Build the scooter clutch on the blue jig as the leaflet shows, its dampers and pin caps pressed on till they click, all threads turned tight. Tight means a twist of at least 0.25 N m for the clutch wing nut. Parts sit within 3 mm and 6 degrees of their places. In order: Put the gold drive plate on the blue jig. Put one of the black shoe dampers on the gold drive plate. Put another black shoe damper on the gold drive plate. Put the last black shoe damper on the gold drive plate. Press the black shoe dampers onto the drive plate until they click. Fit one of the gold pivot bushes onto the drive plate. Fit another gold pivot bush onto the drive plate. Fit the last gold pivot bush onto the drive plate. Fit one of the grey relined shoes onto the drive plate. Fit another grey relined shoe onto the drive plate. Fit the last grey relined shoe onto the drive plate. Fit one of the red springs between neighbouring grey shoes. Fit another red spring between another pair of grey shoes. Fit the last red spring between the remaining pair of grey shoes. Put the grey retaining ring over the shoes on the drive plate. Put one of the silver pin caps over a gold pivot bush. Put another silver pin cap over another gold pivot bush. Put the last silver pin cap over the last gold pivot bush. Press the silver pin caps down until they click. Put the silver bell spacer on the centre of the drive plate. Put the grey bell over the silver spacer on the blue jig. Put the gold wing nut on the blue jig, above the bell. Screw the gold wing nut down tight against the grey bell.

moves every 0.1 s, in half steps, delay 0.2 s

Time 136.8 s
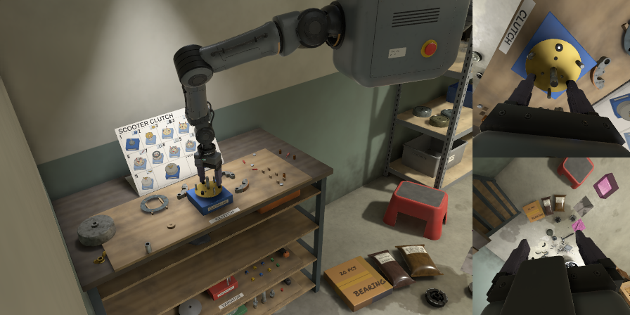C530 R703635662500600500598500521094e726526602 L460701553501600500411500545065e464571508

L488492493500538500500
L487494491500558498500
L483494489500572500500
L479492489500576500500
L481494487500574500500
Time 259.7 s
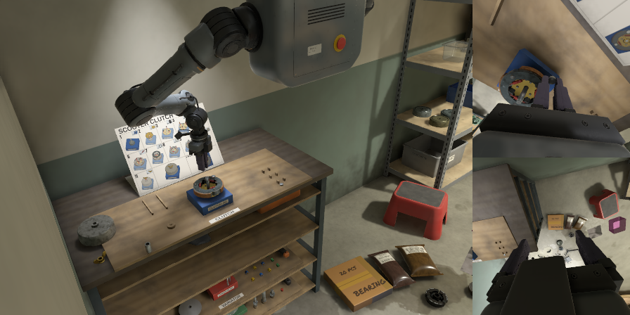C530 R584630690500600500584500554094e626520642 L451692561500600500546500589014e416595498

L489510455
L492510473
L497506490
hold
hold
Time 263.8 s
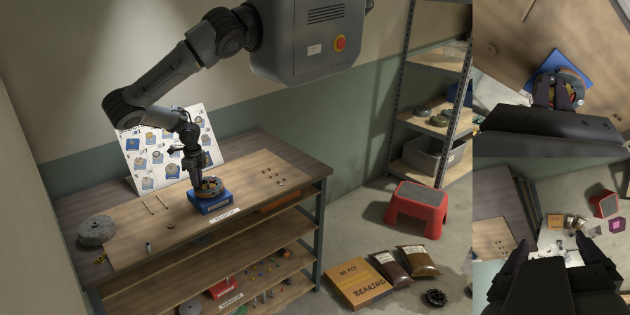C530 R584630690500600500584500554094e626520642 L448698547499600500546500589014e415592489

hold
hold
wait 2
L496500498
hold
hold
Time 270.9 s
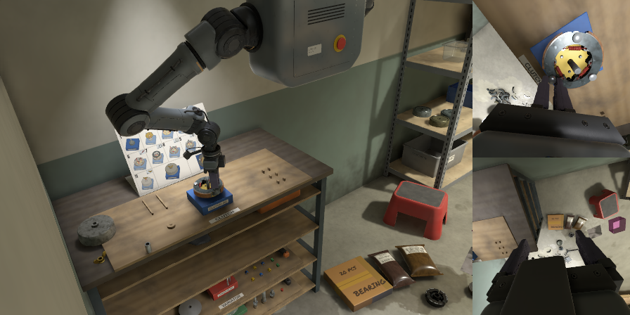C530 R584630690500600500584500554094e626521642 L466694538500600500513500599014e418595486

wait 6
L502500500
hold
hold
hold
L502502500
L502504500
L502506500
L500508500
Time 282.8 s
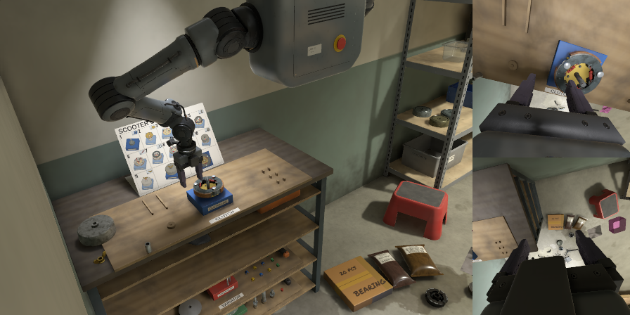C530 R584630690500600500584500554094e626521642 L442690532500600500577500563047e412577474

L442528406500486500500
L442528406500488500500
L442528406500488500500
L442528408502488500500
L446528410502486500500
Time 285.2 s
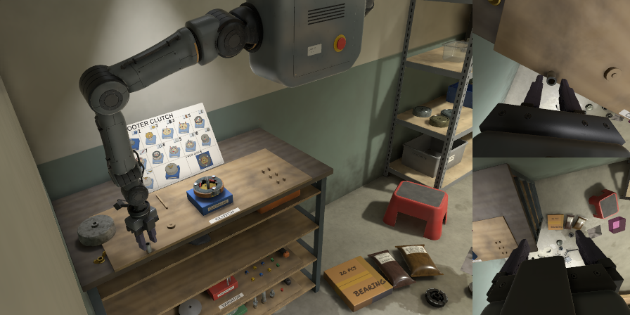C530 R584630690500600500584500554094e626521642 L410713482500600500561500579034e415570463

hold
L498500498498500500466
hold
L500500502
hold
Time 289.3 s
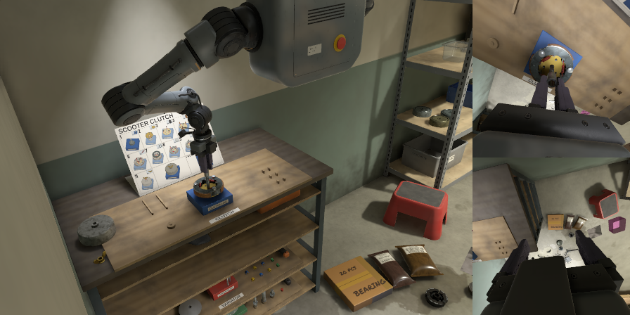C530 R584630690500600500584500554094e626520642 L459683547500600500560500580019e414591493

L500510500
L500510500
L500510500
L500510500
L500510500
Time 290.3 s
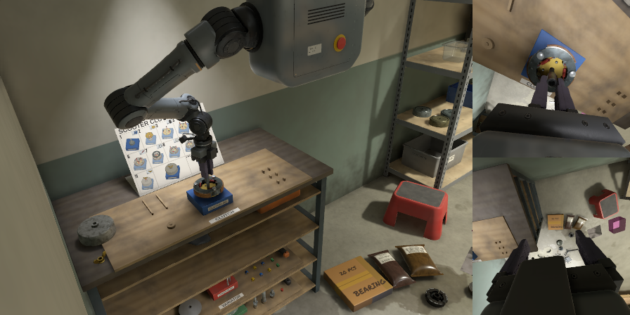C530 R584630690500600500584500554094e626520642 L459689547500600499560500580019e415594493

L500510500
L500510500
L500510500
L500510500
L500510500
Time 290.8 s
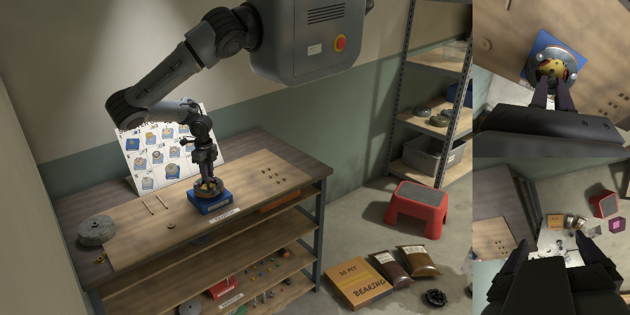C530 R584630690500600500584500554094e626520642 L459692547500600500560500580019e416594492

L500512500
L500512500
L500510500
L500510500
L500510500
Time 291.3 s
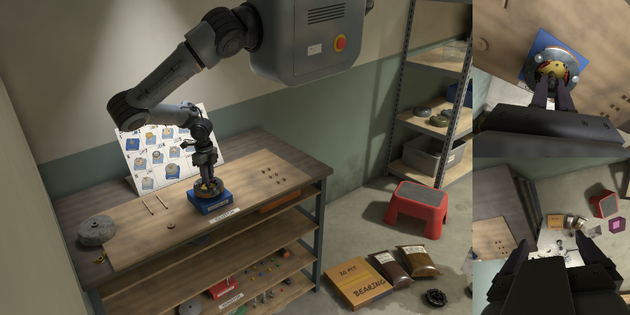C530 R584630690500600500584500554094e626520642 L459695547500600500560500580019e417596493

L500510500
L500510500
L500510500
L500508500
hold
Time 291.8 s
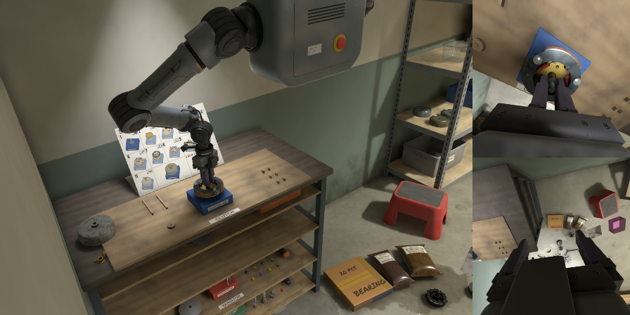C530 R584630690500600500584500554094e626520642 L459698547500600500560500580019e417597493

hold
L500500500
hold
hold
R500500500
L500500500500500500510
L500500500500500500508
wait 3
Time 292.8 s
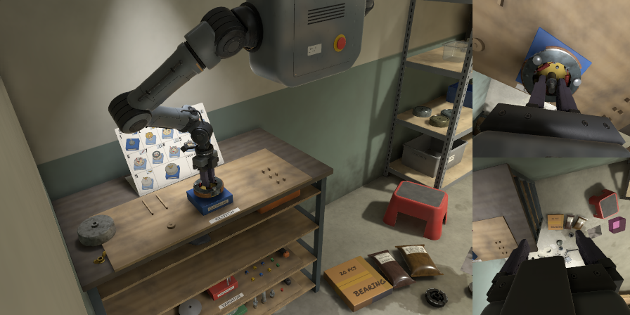C530 R584630690500600500584500554094e626520642 L459698548500600500560500580029e417597493

hold
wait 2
L500482500
L496460498
L478440493
L457434483500500500513
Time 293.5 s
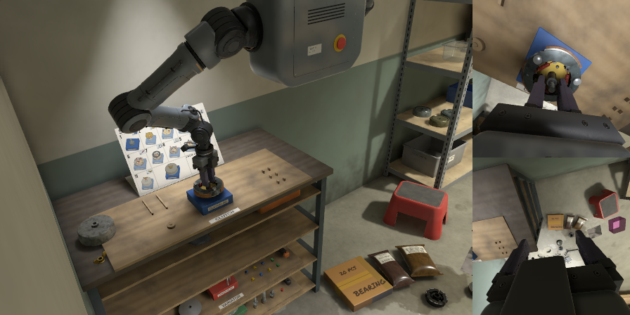C530 R585630690500600500584500554094e626520642 L459695547500600500560500580027e416595492

L424460471500498500500
L398492459500494500500
L387512455500492500500
L385520457500494500500
L385522457500496500500
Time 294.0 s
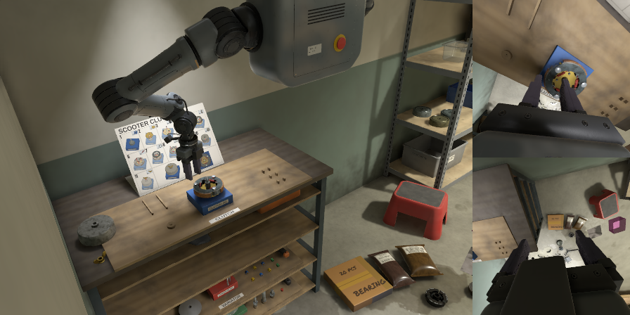C530 R584630690500600500584500554094e626520642 L440686540500600500558500582040e411579479

L385520455500494500500
L385520455500494500500
L385520457500494500500
L387520457500494500500
L385520455500494500500
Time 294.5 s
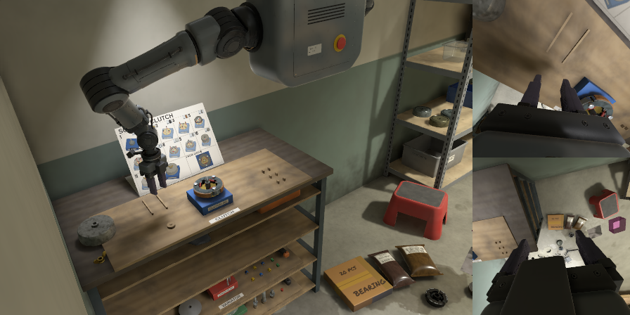C530 R584630690500600500584500554094e626520642 L405692527501600500553500585040e411572473

L385522455
L387522457502494502500
L388522459500492502500
L392520459500494502500
L412520468500496502500
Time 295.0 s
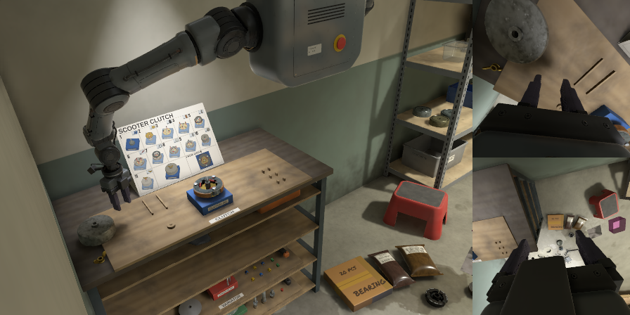C530 R584630690500600500584500554094e626520642 L377697515501600500548500588040e411576477

L434520474
L459518483500498500500
L475514490
L488510495
hold
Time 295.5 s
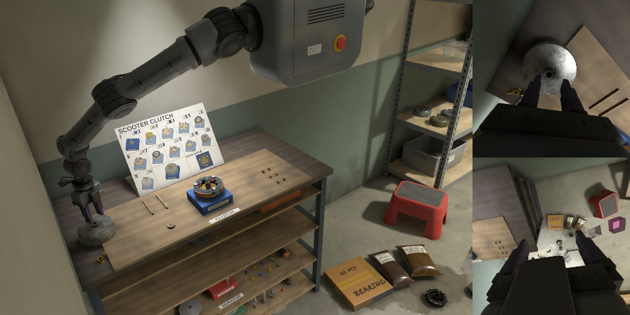C530 R584630690500600500584500554094e626520642 L358702509501600501546499589040e411585490

L500500500
hold
hold
hold
hold
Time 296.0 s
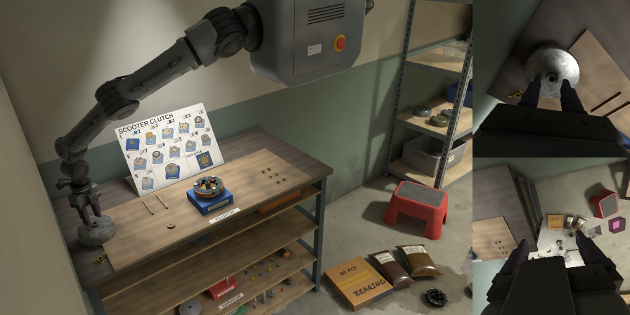C530 R584630690500600500584500554094e626520642 L357703508500600500546500589040e411586491

hold
L502514500
L502526502
L502528504
L500520502
L500512500
L500504498
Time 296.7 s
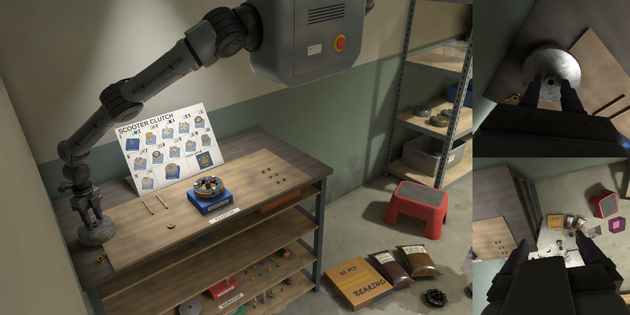C530 R585630690500600500584500554094e626520642 L357708509501600500546499589040e413591496

hold
L498498498498500500460
L500500500
hold
hold
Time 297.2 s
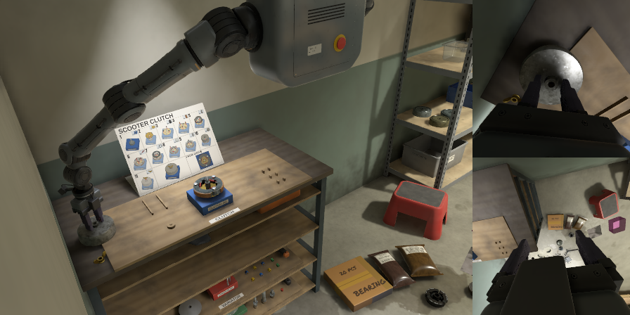C530 R584630690500600500584500554094e626520642 L357709508501600500546500589040e413591497

hold
hold
hold
hold
L502482500
L510464503
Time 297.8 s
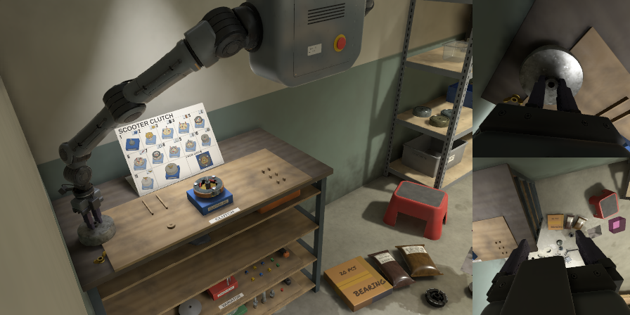C530 R584630690500600500584500554094e626520642 L357709508500600499546500589026e413591497

L531456512
L560458526502500500500
L588462538
L602462543
L609462545
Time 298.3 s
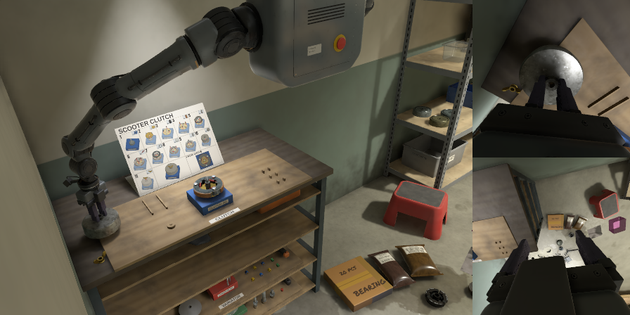C530 R585630690500600500584500554094e626520642 L367701512500600499546501589026e411579479

L613462545
L613464545
L611464545
L611462545
L611462545
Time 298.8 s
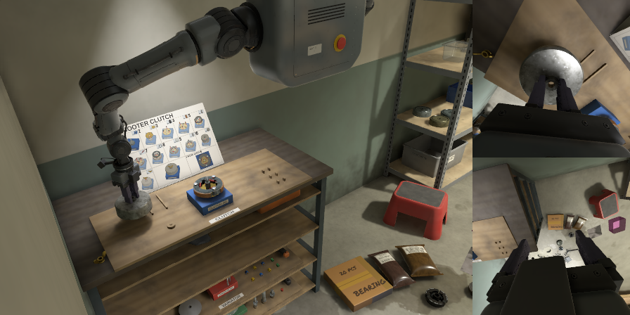C530 R585630690500600500584500554094e626520642 L401690525500600500545500589026e411571471

L611464545
L611464545
L611464545
L611464545e499542546
L609470545e502552558
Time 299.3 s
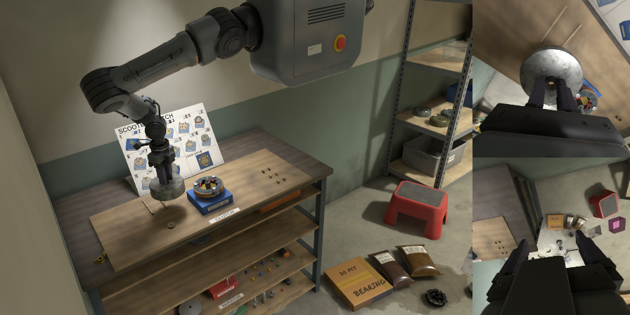C530 R585630690500600500584500554094e626520642 L428681536500600500546500589026e411576475

L607482545e507560573
L590504536e510554569
L559530524
L529538510
L512530503
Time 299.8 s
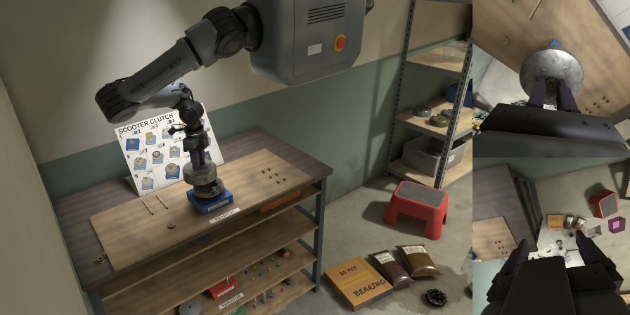C530 R585630690500600500584500554094e626520642 L456679547500600500546500589026e414590491

L502516500
hold
hold
L500496500
hold
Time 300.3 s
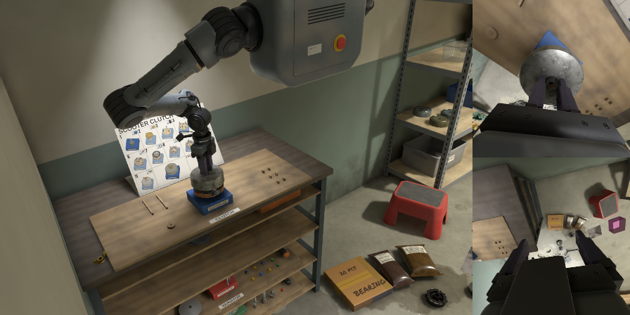C530 R584630690500600500584500554094e626520642 L458685548500600500546500589026e415593492

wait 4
L498498500
L498500500
L498504500
L500506502
L500506502
L500506500
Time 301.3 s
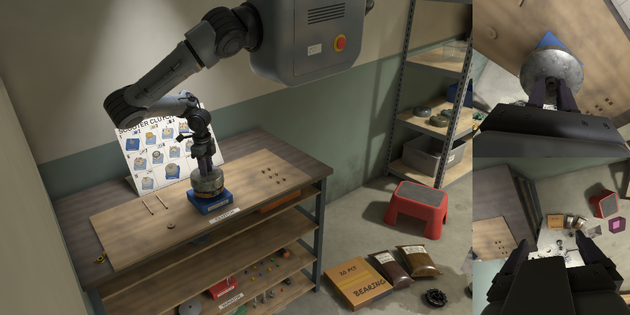C530 R584630690500600500584500554094e626520642 L458686548500600500546500589026e415593492

L500508498
L500508500
L500508502
L500506500
L500506500
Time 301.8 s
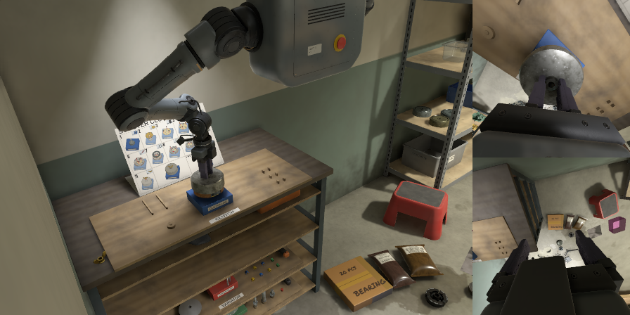C530 R585630690500600500584500554094e626520642 L458690548500600500546500589026e416594492

L498508500
L500508500
L500506500
L500506500
L500508500
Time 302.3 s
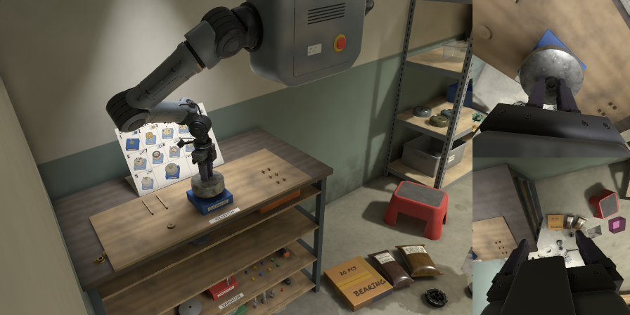C530 R585630690500600500584500554094e626520642 L458692548500600500546500589026e417595491

L500508500
L498508500
L498506500
hold
L500500500
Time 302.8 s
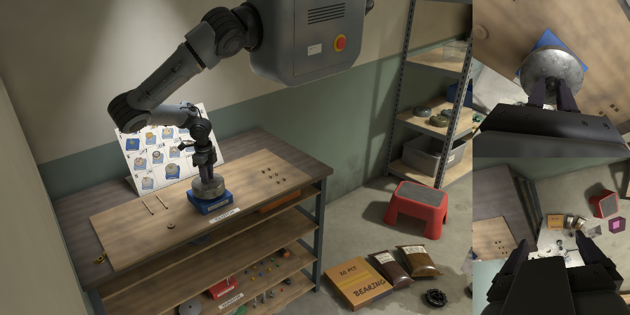C530 R584630690500600500584500554094e626520642 L458695548501600500546500589026e417596491

hold
hold
L500496500
hold
hold
hold
L500500500500500500510
L500500500500500500509
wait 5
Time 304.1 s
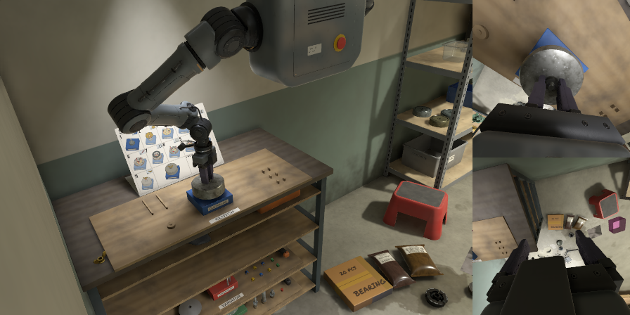C530 R584630690500600500584500554094e626520642 L458695548500600500546500589026e417596491

hold
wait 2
L500482500
L494464496500502500500
L469460480500512500500
L445468456500524500489
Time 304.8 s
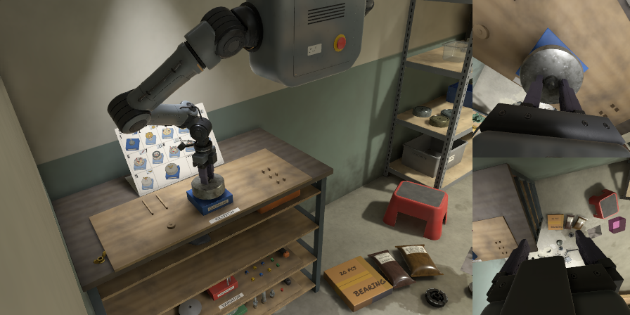C530 R585630690500600500584500554094e626520642 L458692548500600500546500589035e416595491

L422492439500538500500
L410514428500550500500
L405526426500552500500
L403528426500550500500
L405528426500550500500
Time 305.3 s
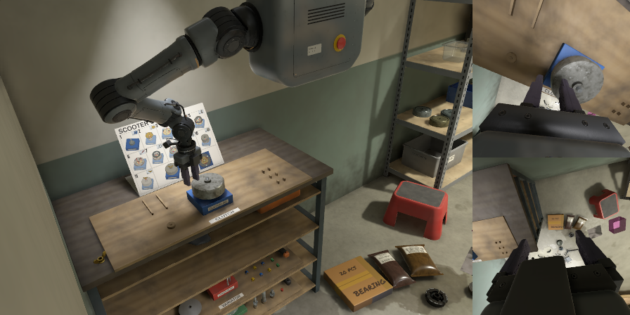C530 R584630690500600500584500554094e626520642 L437690531500600499575500566023e412577475

L405528426502550500500
L403528426502550500500
L403528424500550500500
L405528424500550500500
L405528426500548500500
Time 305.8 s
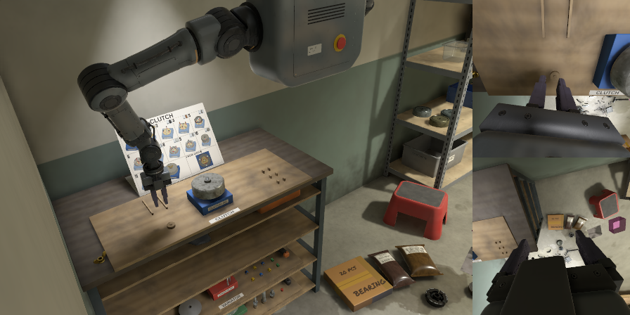C530 R584630690500600500584500554094e626520642 L410698511500600500597500524024e413568467

L405528426500548500500
L406528428502550500500
L408528428502556502500
L414526432500558502500
L429524445500542500500
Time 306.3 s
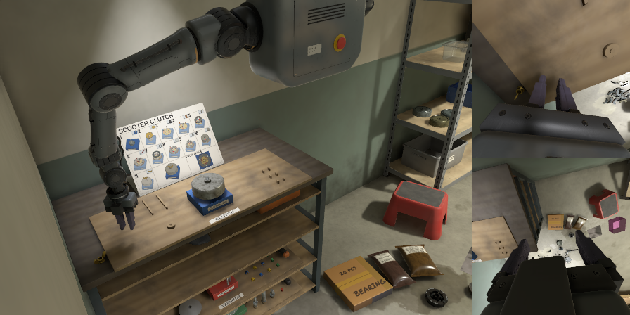C530 R584630690500600500584500554094e626520642 L386705492501600500598500482024e413571468

L448522461500522500500
L468520474
L481516487498502502500
L490510495
hold
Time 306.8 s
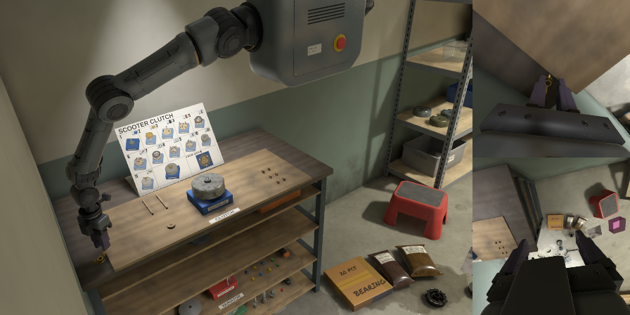C530 R584630690500600500584500554094e626520642 L371712481501600500590500457024e414580473

hold
hold
hold
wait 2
L500514500
L500528500500498500500
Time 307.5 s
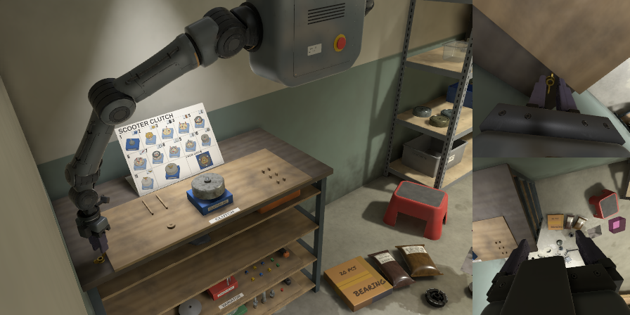C530 R584630690500600500584500554094e626520642 L371712480500600500590500457024e414580473

L504532502
L502526500
hold
L500504500
hold
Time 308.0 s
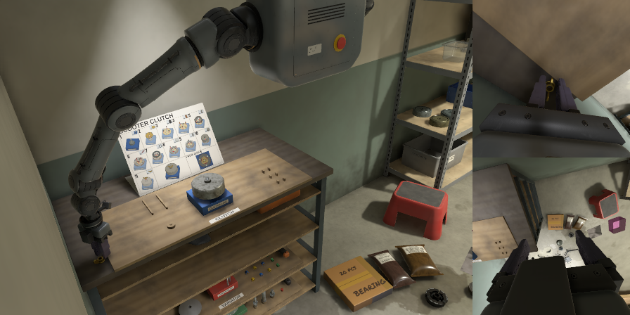C530 R585630690500600500584500554094e626520642 L371719480500600500590500457024e416587477

L500500500500500500476
L500500500
hold
hold
hold
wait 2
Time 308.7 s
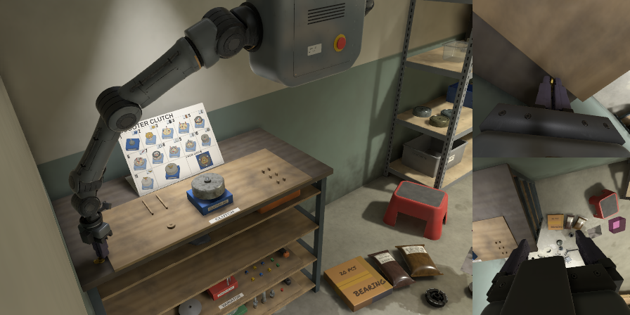C530 R584630690500600500584500554094e626520642 L371719480500600500590500457004e416587477

hold
L500482500
L502466502502498500500
L517466515500484500500
L538478534500466500500
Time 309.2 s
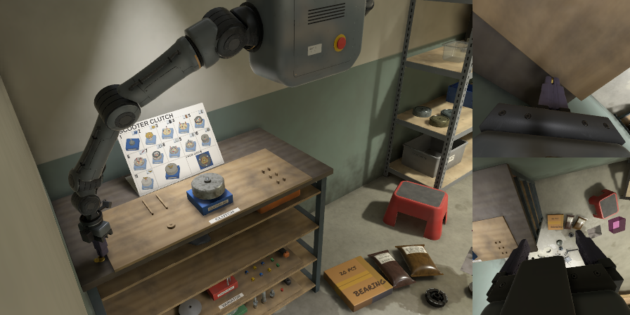C530 R584630690500600500584500554094e626520642 L371715481500600500591500458003e415583474

L551490545500444500500
L551496545500428500500
L555498550500420498500
L562496558502418500500
L564496560500418500500e498494500
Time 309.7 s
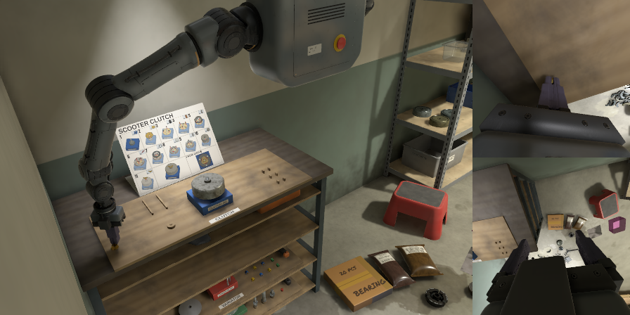C530 R584630690500600500584500554094e626520642 L384712492500600500599500512003e414577470

L564498558500418500500
L564498560500420500500
L569498556500420498500
L566496558500418498500
L564498560500418500500
